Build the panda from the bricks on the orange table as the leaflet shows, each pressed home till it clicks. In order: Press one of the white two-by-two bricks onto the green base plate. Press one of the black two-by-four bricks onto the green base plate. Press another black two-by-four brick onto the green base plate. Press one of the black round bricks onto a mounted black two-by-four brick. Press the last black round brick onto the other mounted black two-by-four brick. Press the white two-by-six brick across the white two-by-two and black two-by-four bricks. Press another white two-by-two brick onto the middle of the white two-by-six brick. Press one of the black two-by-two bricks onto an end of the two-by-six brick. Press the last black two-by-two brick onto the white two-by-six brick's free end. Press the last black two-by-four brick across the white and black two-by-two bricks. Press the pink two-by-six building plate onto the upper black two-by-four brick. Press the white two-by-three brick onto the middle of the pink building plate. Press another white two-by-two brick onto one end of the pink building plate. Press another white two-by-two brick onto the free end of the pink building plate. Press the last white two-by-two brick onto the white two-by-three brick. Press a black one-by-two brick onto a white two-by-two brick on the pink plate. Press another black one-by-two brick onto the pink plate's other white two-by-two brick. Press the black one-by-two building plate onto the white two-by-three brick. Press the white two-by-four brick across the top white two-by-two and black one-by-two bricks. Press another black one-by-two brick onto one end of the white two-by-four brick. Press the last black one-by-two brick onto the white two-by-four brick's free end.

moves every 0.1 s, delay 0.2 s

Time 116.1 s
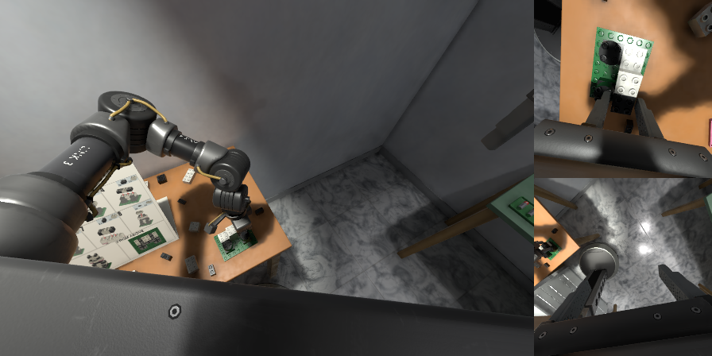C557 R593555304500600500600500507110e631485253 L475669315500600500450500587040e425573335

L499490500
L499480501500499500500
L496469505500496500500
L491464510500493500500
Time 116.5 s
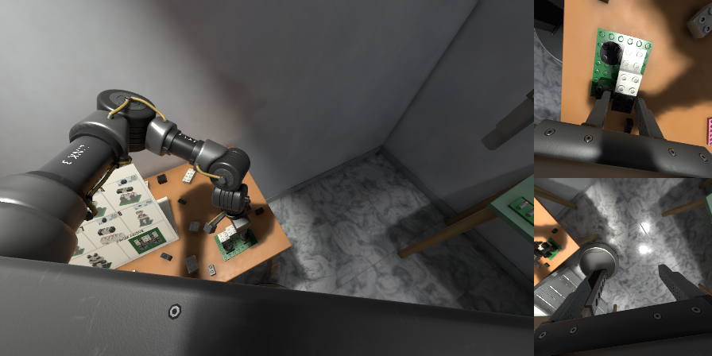C557 R593555304500600500600500507110e631485253 L475667315500600500450500587040e425573336

L481465521500486500500
L472471531499480500500
L465476538499476500500e457473494
L463481539500476500500e458478491
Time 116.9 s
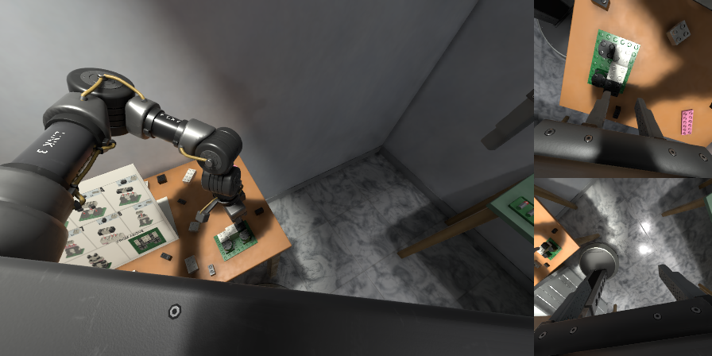C557 R593555304500600500600500507110e631485254 L470654320500600501439500579040e419562338

L462483539500476500500e459480489
L461484538500476500500
L459484535500476500500
L456483533500476501500
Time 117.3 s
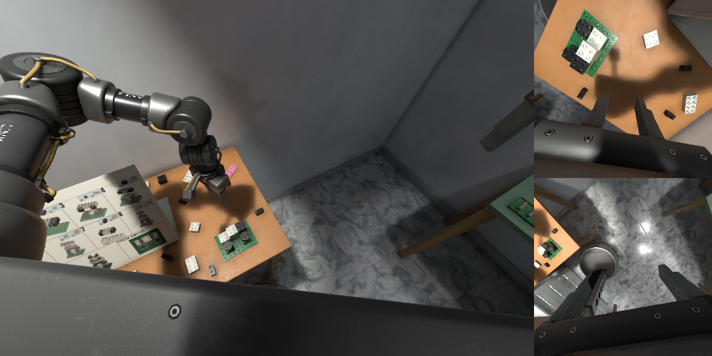C557 R593555304500600500600500507110e631485253 L456647336501600500416500555040e403554334

L454484530500476501500
L453484527501476500500
L451485523501476500500
L450484521500476500500e474482482
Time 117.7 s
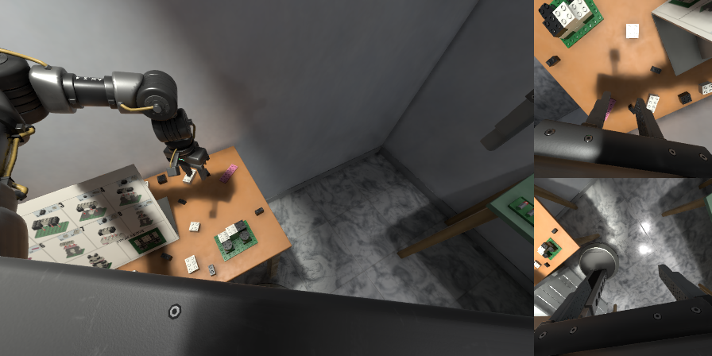C557 R593555304500600500600500507110e631485253 L439640348500600500403500525040e389548328

L449484519500476500500e476479482
L449484516500476500500e478483482
L449485513500477501500
L451487511500478501500
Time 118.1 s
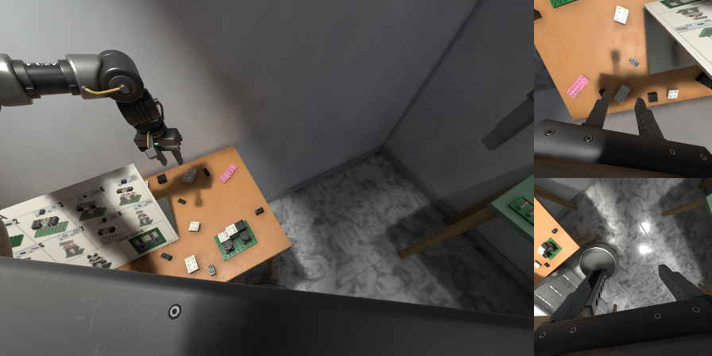C557 R593555304500600500600500507110e631485253 L419633357500600500400500492040e377542321

L457490509500481500500
L465493508500485500500
L475499506500489501500
L484503504500493501500
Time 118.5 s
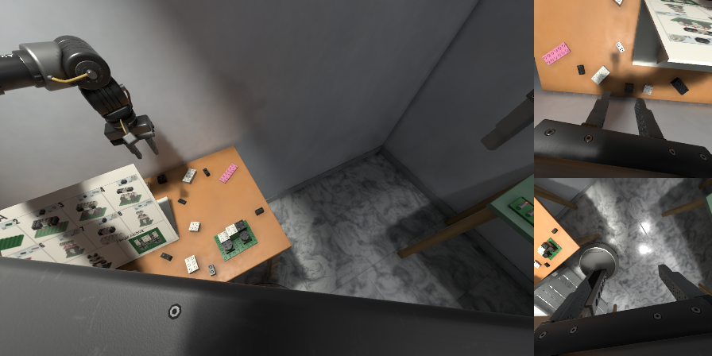C557 R593555304500600500600500507110e631485253 L401629361501600500407501464040e369540314

L493504502
L498502501501499500500
hold
L500500499
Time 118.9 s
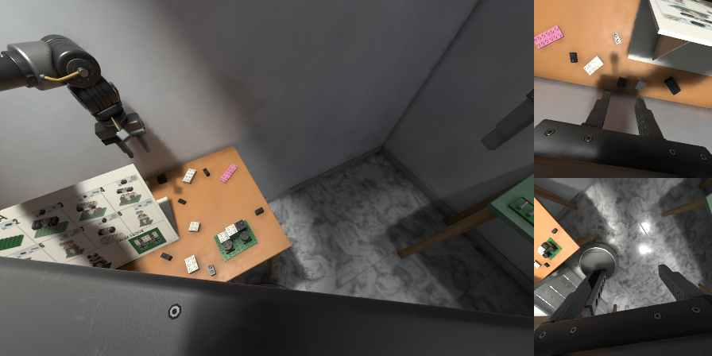C557 R593555304500600500600500507110e631485253 L395629362500600500410500456040e367541312

hold
L501504501
L503513504
L504524508501500501500
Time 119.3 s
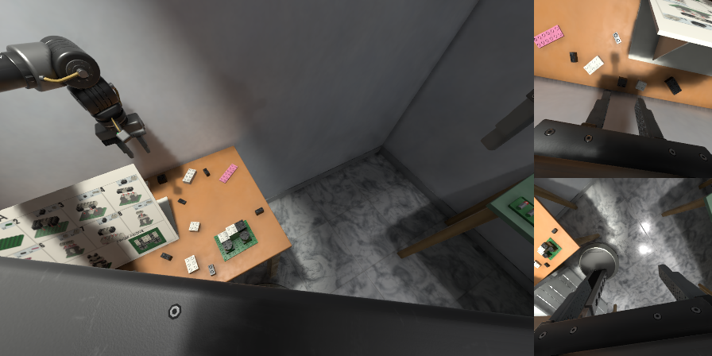C557 R593555304500600500600500507110e631485253 L395630362500600501410500456040e367541312

L505535511503500502500e510514511
L503543512504500502500
L500550512506500502500
L495552510506500503500
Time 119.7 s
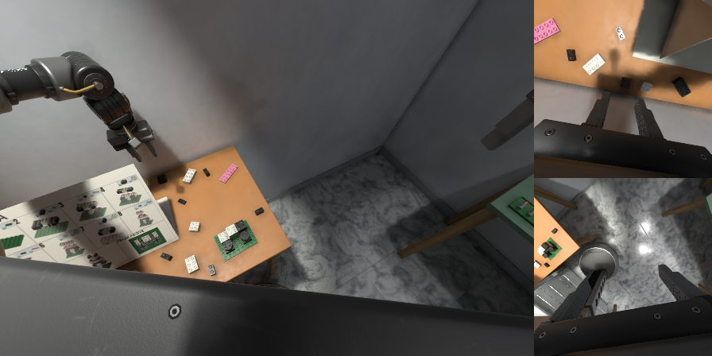C557 R593555304500600500600500507110e631485253 L396640366499600503410500456040e370545315

L491551508507501503500
L488545505506501503500
L487538502506500503500
L488530500505500502500e499515496
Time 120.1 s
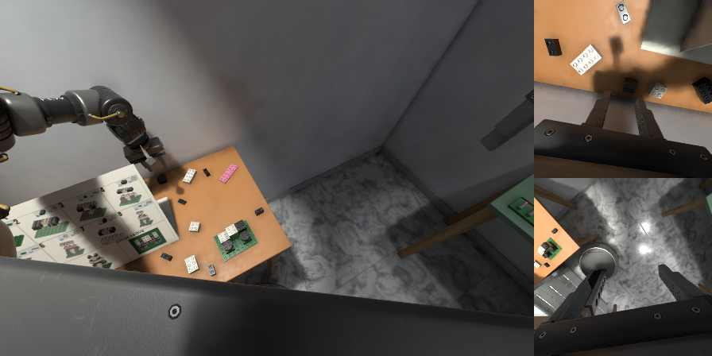C557 R593555304500600500600500507110e631485253 L394660370495599510410500457040e373556318

L490523498
L493514499502500501500
hold
L499501500501500500500
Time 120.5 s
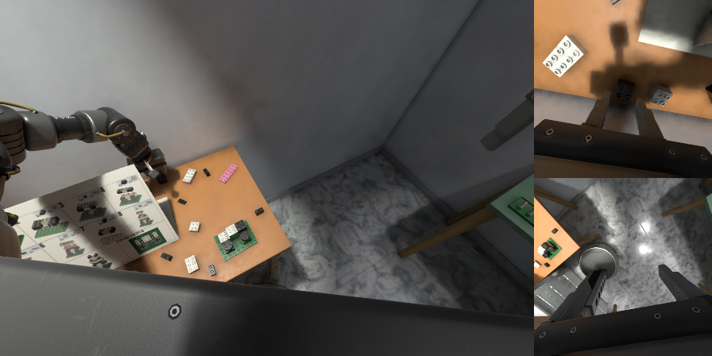C557 R593555304500600500600500507110e631485253 L390672370493599515410500457040e374563317

hold
hold
L500508500
L500516501500501500500
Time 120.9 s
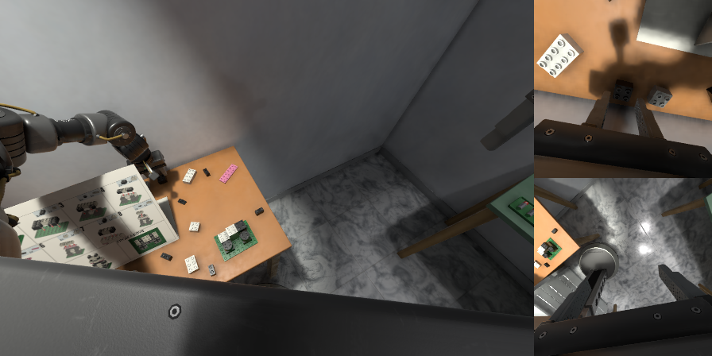C557 R593555304500600500600500507110e631485253 L390672370492598516410500457040e373564316

L501519500
L501515501
L500511500
L500506500
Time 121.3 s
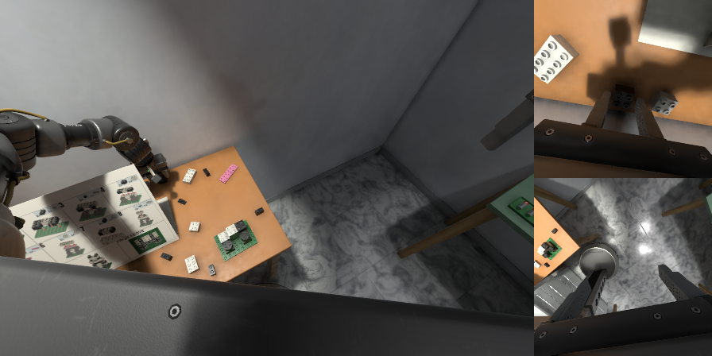C557 R593555304500600500600500507110e631485253 L390679370493598516410500457040e376568317

L500503499
hold
L500500500
hold
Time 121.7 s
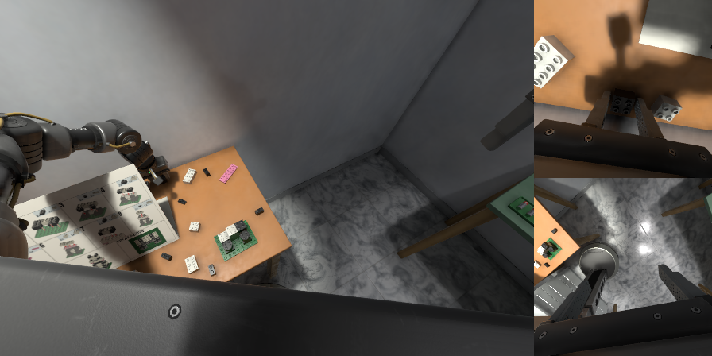C557 R593555304500600500600500507110e631485253 L390680370493598516410500457040e376570317

hold
L500500500500500500460
hold
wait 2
L501495500
